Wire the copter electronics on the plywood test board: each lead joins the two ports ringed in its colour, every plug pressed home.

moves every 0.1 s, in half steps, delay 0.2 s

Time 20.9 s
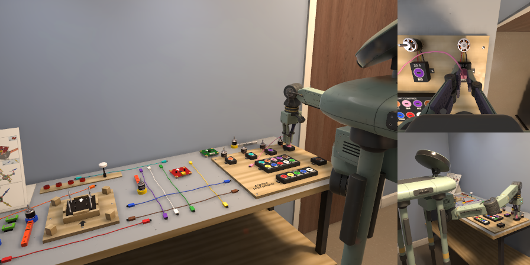C518 R606617566498600505593500538012e661575492

R500498500500500500510
R500498500500500500507
hold
hold
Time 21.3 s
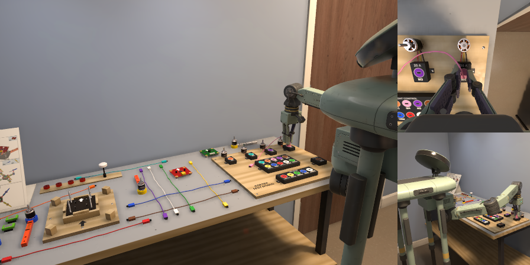C518 R606617566498600505593500538018e661574492

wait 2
R500484500
R498462499
R495432497500502500500
R486418488499508502500
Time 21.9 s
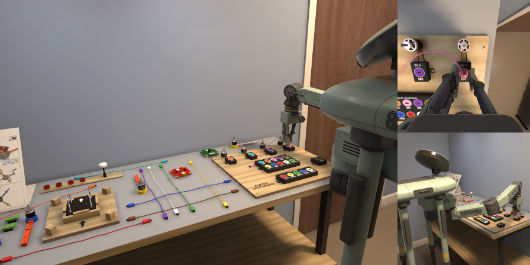C518 R606615566498600505593500538019e660573492

R462424470499522502500
R436450449497538501500e480456494
R408472428496552499500e477456495
R394488417496562499500e472460499
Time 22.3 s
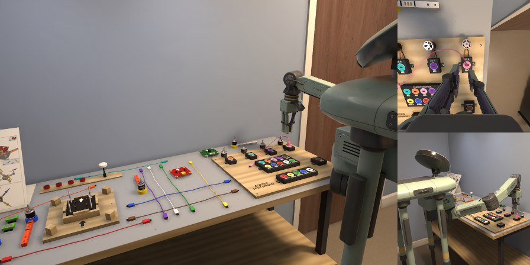C518 R599599560498600505597501523019e657564492

R386498411494566501500e465464503
R383502409494566501500e459484516
R391510415494562501500e457492522
R398524419494558501500e457506529
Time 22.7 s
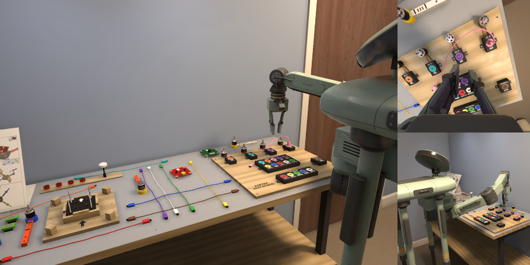C518 R579597545500600503599501484019e650557492

R418548435497550501500e466522530
R436566451497538501500e475530527
R460558469498524503500
R478538483498514503500
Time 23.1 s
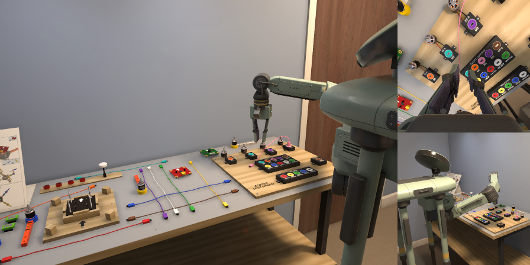C518 R560604530501600501586500449019e642560498

R491520492
R493512496500504500500
R497506498
hold
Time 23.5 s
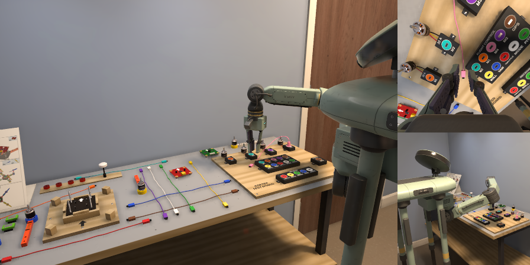C518 R556611526500600500581500441019e641561499

hold
hold
hold
R490512489
R484522477
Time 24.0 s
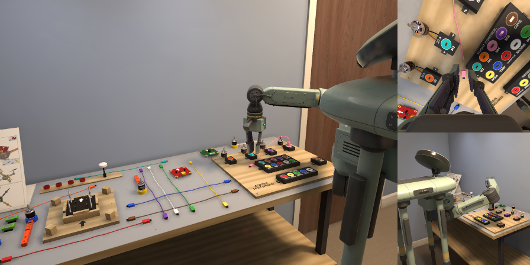C518 R555612526500600500580500440019e641561499

R480528472
R480528475
R487530484
R494530494
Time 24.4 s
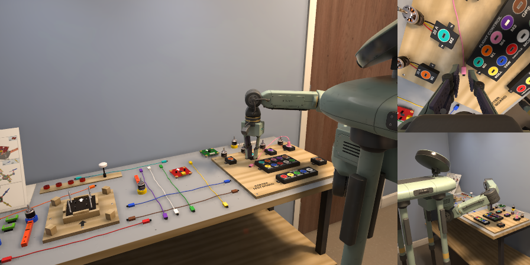C518 R552617521500600501580500440019e639563501

R501532498
R500530500
R500522500
R500512500
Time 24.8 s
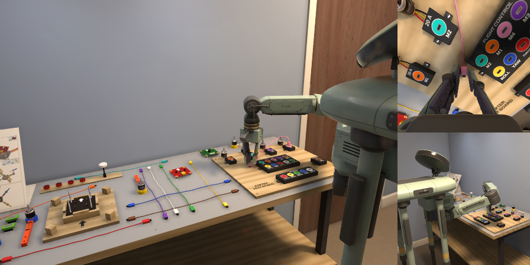C518 R551623520500600500580500440019e639565502

R502506501
hold
R500500500
R500500500500500500491
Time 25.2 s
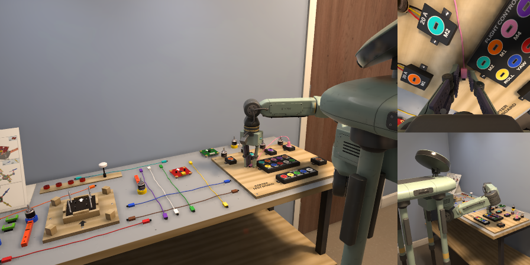C518 R551625520500600500580500440019e640566502

hold
R500500500
hold
hold
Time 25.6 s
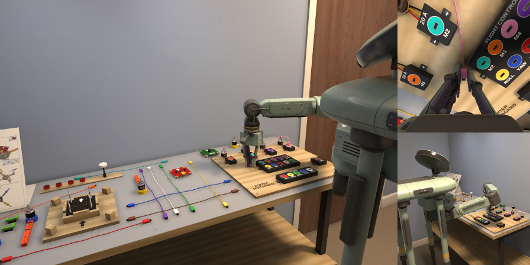C518 R551625520500600500580500440013e640566502

hold
R500500500500500500494
R500500500500500500494
R500500500500500500494
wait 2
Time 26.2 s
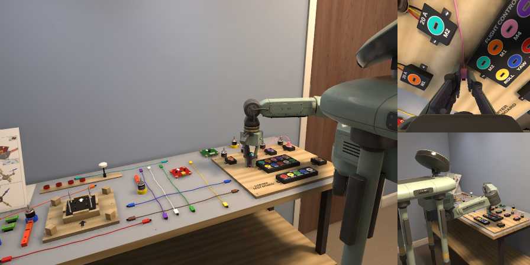C518 R551625520500600500580500440012e640566502

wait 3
R497488501
R492478497
R478478493
R467488488e471508515
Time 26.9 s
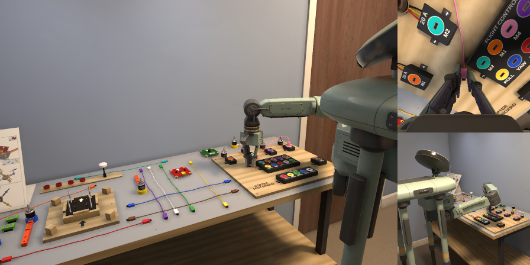C518 R551624520500600500580500440012e639565502

R467504488e472526520
R476516489e481532519
R488514492e492518509
Re496504502
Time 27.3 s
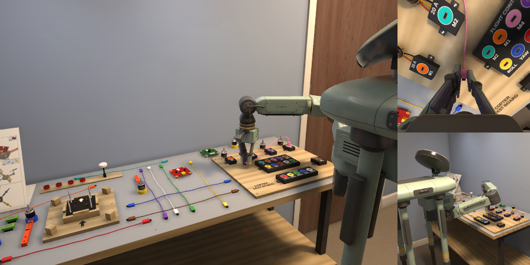C518 R545622518500600500580500440012e634569505

hold
hold
hold
R500504500
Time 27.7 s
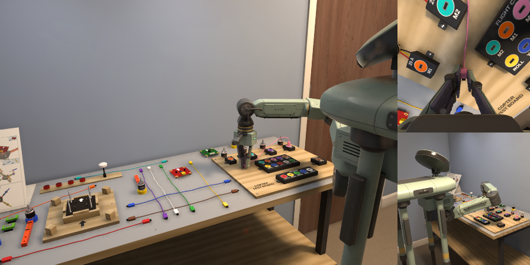C518 R544624517500600500580500440012e633569505

R500508500
R500510500
R500508500
R500506500
R500504500
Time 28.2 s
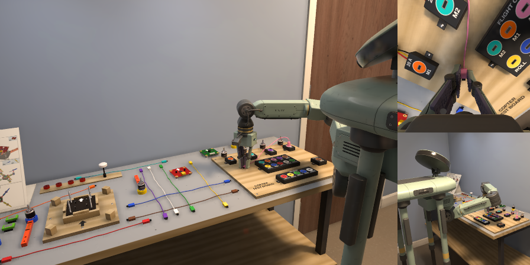C518 R544625517500600500580500440012e633570506

R500500500
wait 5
R500500500500498500510
R500500500499498502508
hold
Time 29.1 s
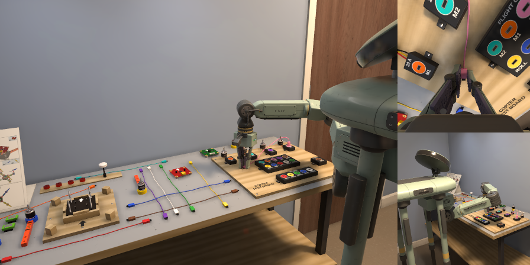C518 R544625517500600500581500441014e633570506

R500498500
R500488500
R500476500
R500456500
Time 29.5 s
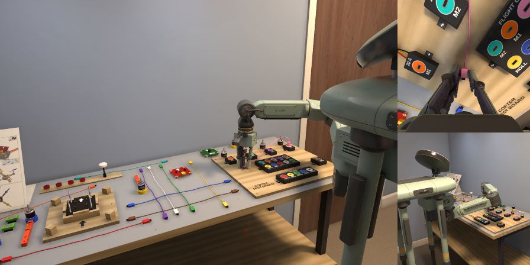C518 R544624517499600500581500441020e634570505

R500446500
R500460500
hold
hold
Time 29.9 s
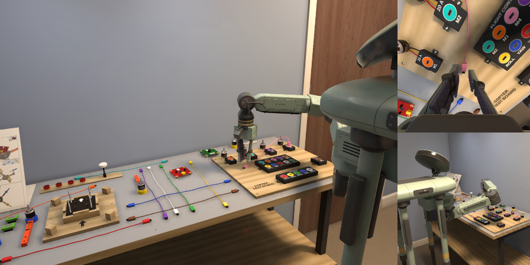C518 R544615517499600500581501441020e633566504

hold
R510502511
R516504523
R520506528
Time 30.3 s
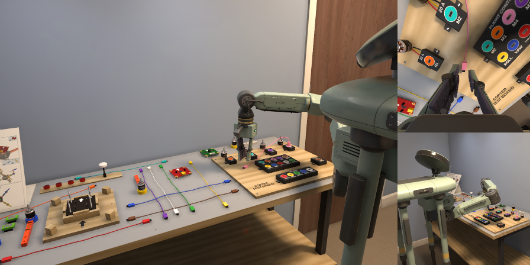C518 R544615518499600500581501441020e633566504

R518506524
R512504515
hold
R501500503
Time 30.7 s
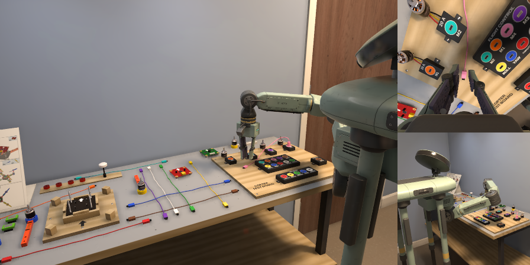C518 R548616523499600500581500441020e636567504

hold
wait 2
R495516492500510500500
R493534486500520500500
R493540486498516499500
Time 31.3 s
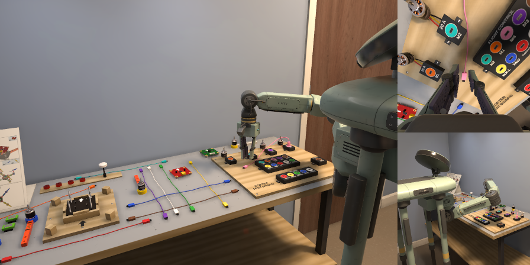C518 R548617523499600500579501439020e636568504

R494534491
R498522496
R498514499
R500506500
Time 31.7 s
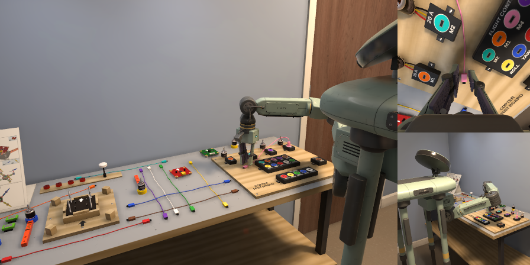C518 R547624521500600499575500434020e635570505

hold
R500500500502500501490
hold
hold
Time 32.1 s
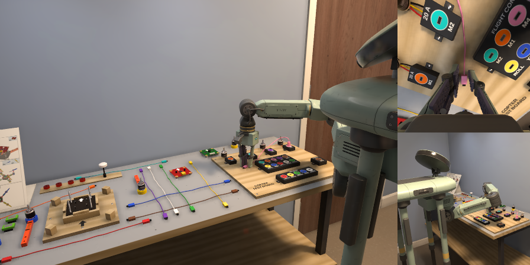C518 R547625521500600499575500434020e636570505

hold
hold
hold
R500484500
R502462501501500498500
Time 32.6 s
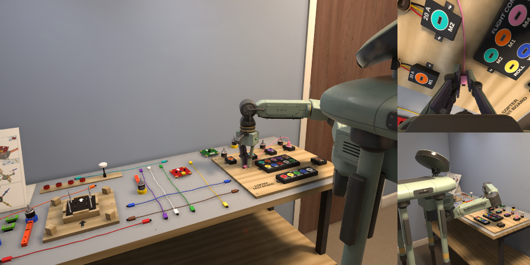C518 R547625521499600500575500434013e636570505

R508432505505492496500
R517410511512478493500
R535404523524454489500
R550412533536432485500
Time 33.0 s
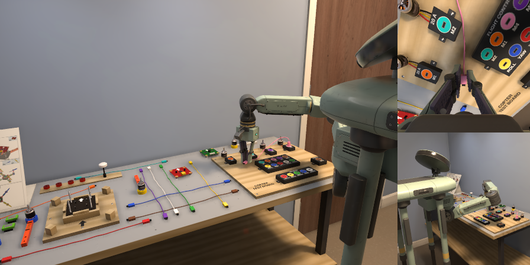C518 R548615521501600502577501437013e635564503

R564438542545420486500
R569466545549416491500
R569496548551418495500
R564518544549426498500
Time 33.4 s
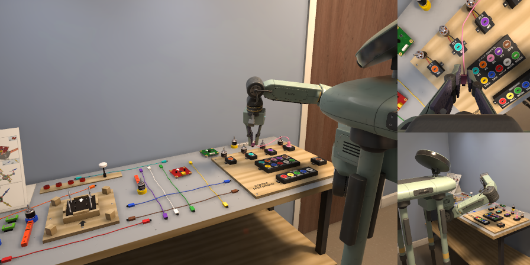C518 R558599528502596530598504481013e648561496

R553546537540442497500
R540564526529458500500
R523564515517474499500
R513546506509488501500
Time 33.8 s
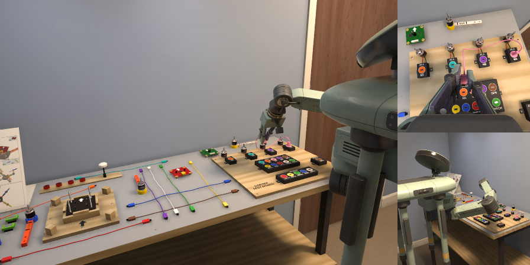C518 R571605537483582554596501529013e670577486

R506526502
R502510501500498500500
hold
hold
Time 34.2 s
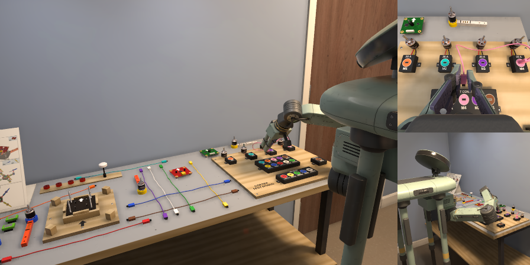C518 R573613538477579557593500537013e674583483

R500524500
R500544500
R501546498
R502530497
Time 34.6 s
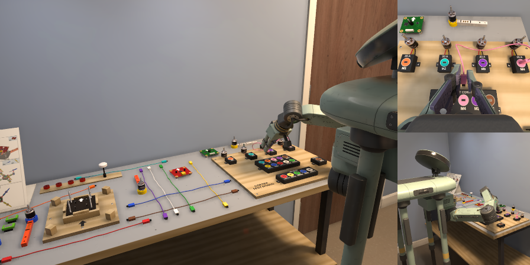C518 R573616538477579557593499538013e674585483

R504508493
R504490491
R504480486496500499500
R506482487489500495500
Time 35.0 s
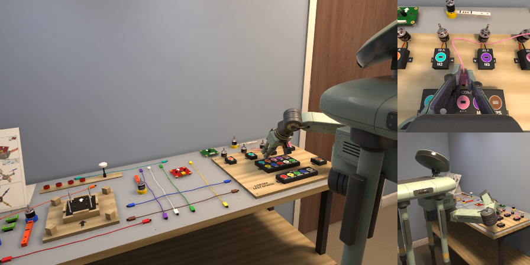C518 R574621537477579557593500538013e675586483

R505490492470502488500
R503498492449502479500e450462544
R501502496434500473500
R499504497432498472500
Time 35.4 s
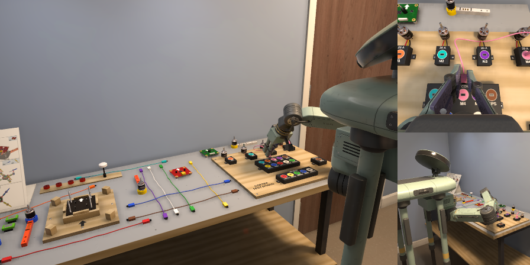C518 R575618535482587545593500537013e670580487

R498504499445500478500
R499504497462500485500
R501502498
R500498500495500497493
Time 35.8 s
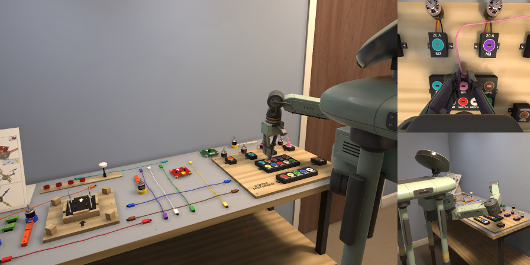C518 R574619535498600505593500538013e656575497

R499488502500500500494
R499478502500500500494
R501476498
R503480492
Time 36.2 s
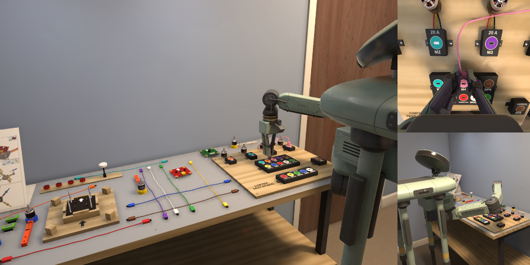C518 R574617535500600500593500538012e654574497

R507488486
R509494482
R507498486
R503500492
